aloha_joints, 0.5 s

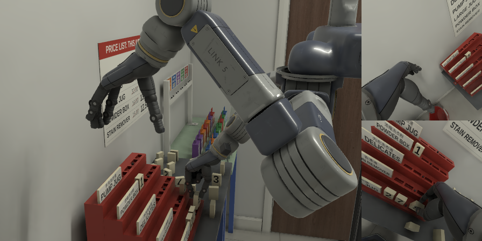R joints 15 66 -110 110 21 -79 101, 377 49 81, 0 12 -99, 99 17 2, 3, tips 15 33 124, 16 57 126, 7 44 65, -10 42 58, -22 41 52. L joints 92 89 -44 104 92 -99 11, 373 418 411, 0 0 -100, -100 0 0, 96, tips 15 12 123, 21 -106 124, 4 -106 125, -13 -107 122, -28 -104 102. Torso joints 634. Base. Camera 44 961 610, 37 -88 -30, -92 -39 0
[1.609, 1.545, -0.771, 1.808, 1.611, -1.721, 0.197, 1.00, 0.015, 0.012, 0.123, 0.021, -0.106, 0.124, 0.004, -0.106, 0.125, -0.013, -0.107, 0.122, -0.028, -0.104, 0.102, 0.262, 1.152, -1.916, 1.921, 0.367, -1.376, 1.770, 0.03, 0.015, 0.033, 0.124, 0.016, 0.057, 0.126, 0.007, 0.044, 0.065, -0.010, 0.042, 0.058, -0.022, 0.041, 0.052, 0.634, 0.000, 0.000, 0.000]

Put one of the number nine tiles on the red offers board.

[1.609, 1.545, -0.771, 1.809, 1.611, -1.721, 0.197, 1.00, 0.015, 0.012, 0.123, 0.021, -0.106, 0.124, 0.004, -0.106, 0.125, -0.013, -0.107, 0.122, -0.028, -0.104, 0.102, 0.262, 1.149, -1.900, 1.884, 0.409, -1.347, 1.737, 0.01, 0.016, 0.041, 0.122, 0.017, 0.048, 0.123, 0.007, 0.044, 0.065, -0.010, 0.041, 0.058, -0.021, 0.041, 0.052, 0.634, 0.000, 0.000, 0.000]
